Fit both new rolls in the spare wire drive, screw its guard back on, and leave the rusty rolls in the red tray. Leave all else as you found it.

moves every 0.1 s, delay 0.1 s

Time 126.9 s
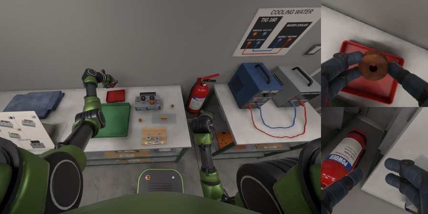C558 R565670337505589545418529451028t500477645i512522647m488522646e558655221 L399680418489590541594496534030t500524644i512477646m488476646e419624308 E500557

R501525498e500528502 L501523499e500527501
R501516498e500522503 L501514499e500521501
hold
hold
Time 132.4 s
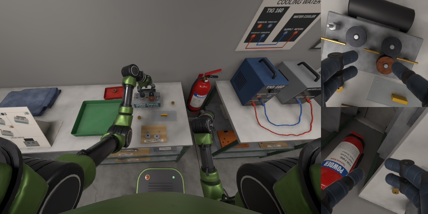C558 R564669337505589545418529451028t500477645i512522647m488522646e557653222 L478664387497599510597501523045t500532646i512470647m488470646e452637297 E500557

L519517493488500502500
L510516495
hold
hold
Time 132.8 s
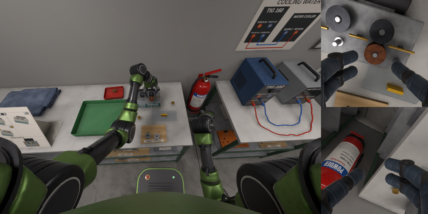C558 R564669337505589545418529451028t500477645i512522647m488522646e557653222 L483669385495600499597505523045t500532646i512470647m488470646e454635299 E500557

hold
L499500499
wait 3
L499500499
L498500499
hold
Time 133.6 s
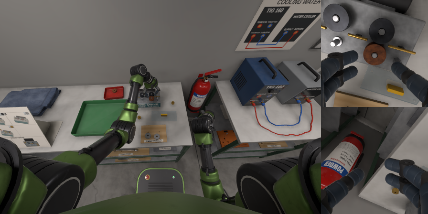C558 R564669337505589545418529451028t500477645i512522647m488522646e557653222 L483670385495600499597505523045t500532646i512470647m488470646e454635299 E500557

hold
hold
L500506499
L500514499
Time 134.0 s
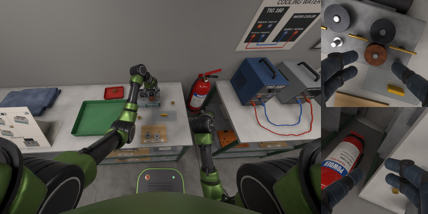C558 R564669337505589545418529451028t500477645i512522647m488522646e557653222 L483670385495600499597505523045t500532646i512470647m488470646e454635299 E500557

L500521499
L500524499
L500522499
L500518499
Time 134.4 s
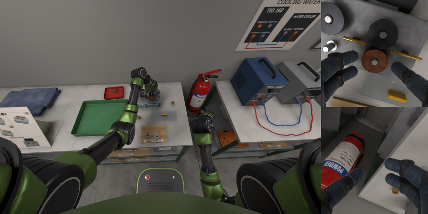C558 R564669337505589545418529451028t500477645i512522647m488522646e557653222 L483678385495600499597505523045t500532646i512470647m488470646e454636298 E500557

L499511499
hold
hold
hold
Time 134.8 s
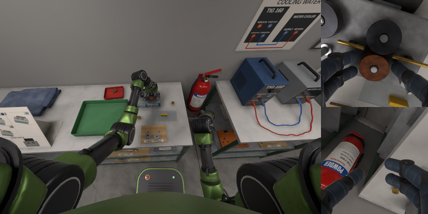C558 R564669337505589545418529451028t500477645i512522647m488522646e557653222 L482681385495600499597505523045t500532646i512470647m488470646e454637297 E500557

hold
L500499499t500495500i500506500m500504501
hold
L501498499499499500500t500495500m500505500
Lt500498500i500501500m500502500
Lt500492498i500506498m500506498
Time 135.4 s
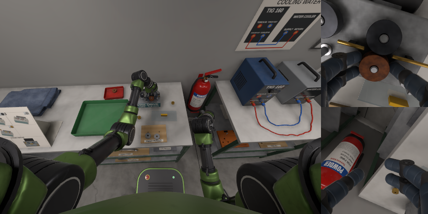C558 R564669337505589545418529451028t500477645i512522647m488522646e557653222 L483681385495600499597505523035t500527646i512475647m488474647e454637298 E500557

L500498499t500483494i500514496m500513496
L500493499t500475490i500520493m500519494
R500499499 L499486499t500478491i500518494
L499480499t500478491i500519493
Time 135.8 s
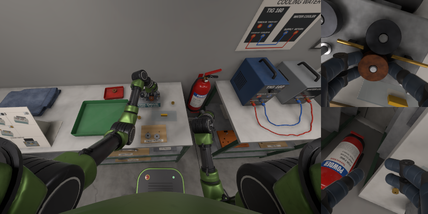C558 R564669337505589545418529451028t500477645i512522647m488522646e557653221 L483680385495600498597505523030t500524644i512477646m488476646e454636298 E500557

L499477499t500479492i500519494
L499477499i500518494m500517495
L500478499t500480493
L500484499
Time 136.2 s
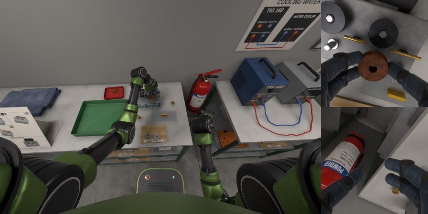C558 R564669337505589545418529451028t500477645i512522647m488522646e557653222 L483673385495600498597505523030t500523644i512477646m488476646e454635299 E500557

hold
hold
hold
hold
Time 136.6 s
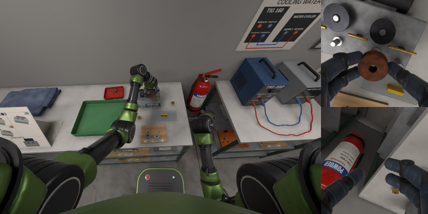C558 R564669337505589545418529451028t500477645i512522647m488522646e557653222 L483670385495600498597505524030t500524644i512477646m488476646e454635299 E500557

L499491499501501500500t500481493i500517494m500516495
L496484499503501500500
L486479501508501499500
L475480504513500498500
L462485507518501497500
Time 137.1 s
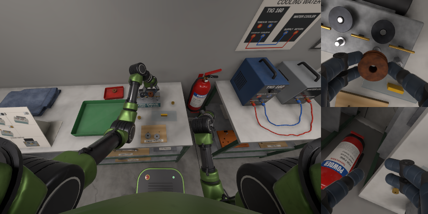C558 R564669337505589545418529451028t500477645i512522647m488522646e557653222 L480666386495600503597504523030t500524644i512477646m488476646e452637298 E500557

L452491510521501497500
L442499512521501498500
L436504514520501499500
L434509515517501501500
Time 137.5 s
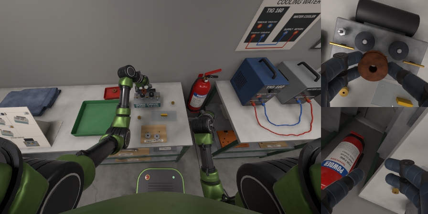C558 R565669337505589545418529451028t500477645i512522647m488522646e557653222 L465663390499597525598496522030t500524644i512477646m488476646e445642291 E500557

L433511516514501503500
L433513516510501505500
L433514516506501505500
L434516516503501506500
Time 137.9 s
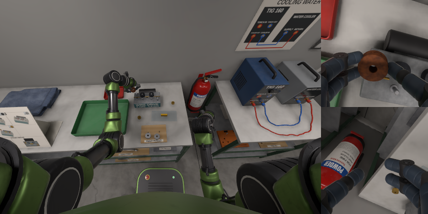C558 R565669337505589545418529451028t500477645i512522647m488522646e558653222 L443667396497592540598495520030t500524644i512477646m488476646e438643289 E500557

L434516517500501506500
L435517517498501506500
L435516517497502505500
L439516515497502504500
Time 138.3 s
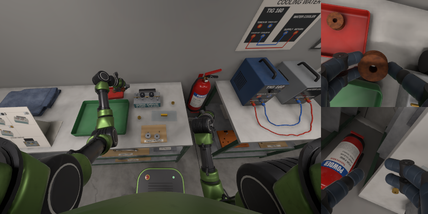C558 R565669337505589545418529451028t500477645i512522647m488522646e558653222 L422673402491591540598501518030t500524644i512477646m488476646e430637296 E500557

L445514513497502503500
L457510510498502502500
L469507507
L482503504
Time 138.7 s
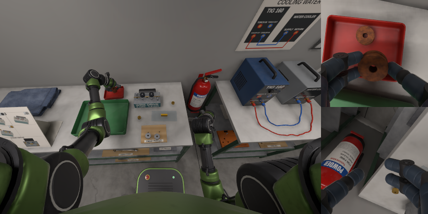C558 R565669337505589545418529451028t500477645i512522647m488522646e558653221 L404678407490592537599505516030t500524644i512477646m488476646e422629302 E500557

hold
hold
hold
hold
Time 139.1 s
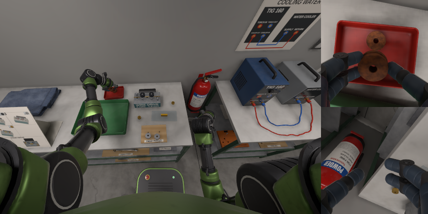C558 R565669337505589545418529451028t500477645i512522647m488522646e558653222 L401679408490592537599505515030t500524644i512477646m488476646e421628304 E500557

hold
hold
L502498499
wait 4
L501505498499500500500
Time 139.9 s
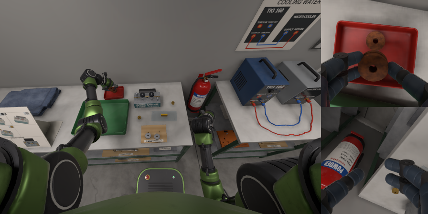C558 R565669337505589545418529451028t500477645i512522647m488522646e558653222 L401679408490592537599505515030t500524644i512477646m488476646e421628304 E500557

L500513497
L500523498
L500529498
L501530498
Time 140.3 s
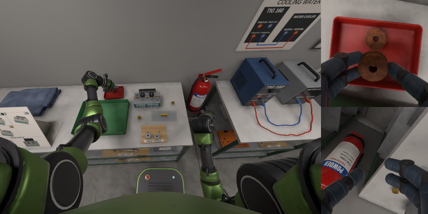C558 R565669337505589545418529451028t500477645i512522647m488522646e558653222 L401685408490593536599505515030t500524644i512477646m488476646e421628304 E500557

L501528498
L501521498
L501514499
L501507499
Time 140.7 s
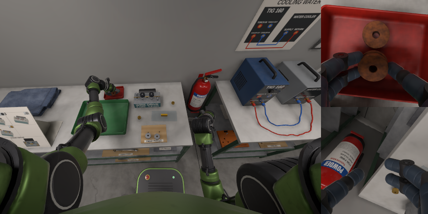C558 R565669337505589545418529451028t500477645i512522647m488522646e558653222 L401694407490593536599505515030t500524644i512477646m488476646e420627305 E500557

hold
hold
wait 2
Lt500491498i500509498m500509498
Lt500501500i500501500m500501500
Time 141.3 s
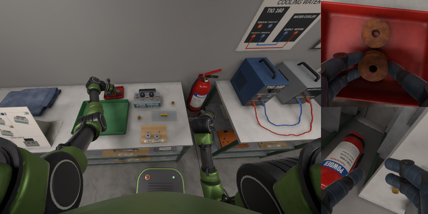C558 R565669337505589545418529451028t500477645i512522647m488522646e558653222 L401695407490593536599505515030t500524644i512477646m488476646e420627305 E500557

Lt500501500i500499500m500499500
Lt500502500i500497500m500497500
Lt500502500i500496500m500496500
Lt500504500i500494500m500495500
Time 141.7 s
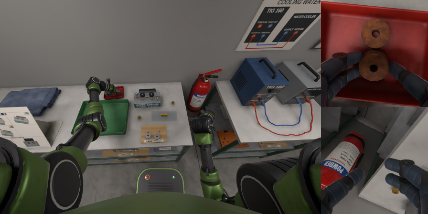C558 R565669337505589545418529451028t500477645i512522647m488522646e558653222 L401695407490593536599505515036t500527645i512474647m488474646e420627305 E500557

Lt500504500
Li500497500
Lt500502500
hold
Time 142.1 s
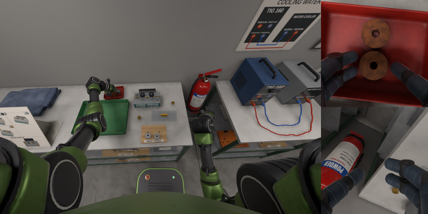C558 R565669337505589545418529451028t500477645i512522647m488522646e558653222 L401695407490593536599505515045t500532645i512469647m488469646e420627305 E500557

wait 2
L500495499
L500487499
L500478498
L501470498
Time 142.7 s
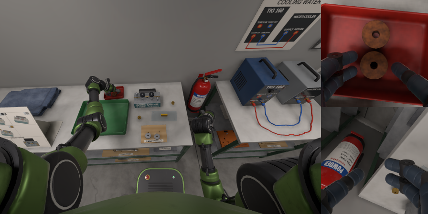C558 R565669337505589545418529451028t500477645i512522647m488522646e558653222 L401692407490593536599505515045t500532645i512469647m488469646e420627304 E500557

L507467491501499499500
L517467480503496499500
L528472467505494498500
L537479455507492497500
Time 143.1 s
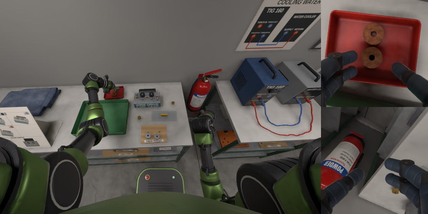C558 R565669337505589545418529451028t500477645i512522647m488522646e558653221 L405682403489592538598504519045t500532645i512469647m488469646e424635297 E500557

L543487447508492495500
L547493444508492494500
L547497443507492493500
L547500444506493492500
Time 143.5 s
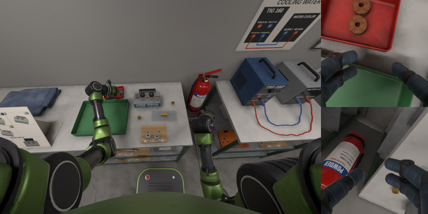C558 R565669337505589545418529451028t500477645i512522647m488522646e558653222 L419678386491589545596496528045t500532645i512469647m488469646e433648276 E500557

L547501444505493491500
L547503444504494491500
L546503444502495491500
L546504444500495491500
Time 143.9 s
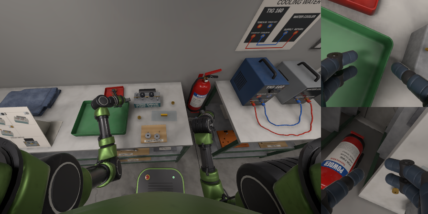C558 R565669337505589545418529451028t500477645i512522647m488522646e557653222 L434679368496587549593486534045t500532645i512469647m488469646e441655254 E500557

L546504445497496492500
L545505445495497492500
L545506446492498493500
L545506446490498495500
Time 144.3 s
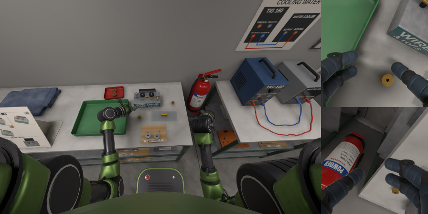C558 R565669337505589545418529451028t500477645i512522647m488522646e557654222 L449681351501589545590479539045t500532645i512469647m488469646e445655236 E500557

L546507447486498497500
L546506447483499498500
L545506448480500500500
L543506450478501502500
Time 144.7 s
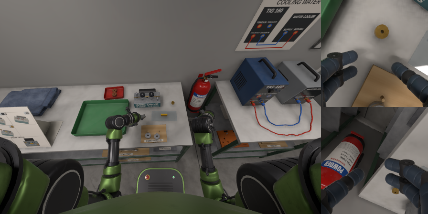C558 R565669337505589545418529451028t500477645i512522647m488522646e557654223 L464683333503596529589484543045t500532645i512469647m488469646e444654226 E500557

L539506455478502504500
L533506462479502505500
L526504470482502505500
L519502479486502504500
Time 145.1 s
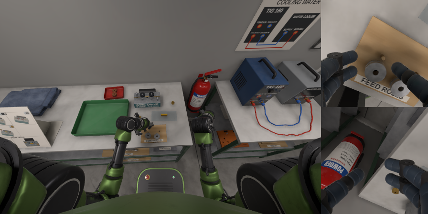C558 R565669337505589545418529451028t500477645i512522647m488522646e557654223 L476685319498600506590499544045t500532645i512469647m488469646e441655228 E500557

L512501486491501503500
hold
hold
hold
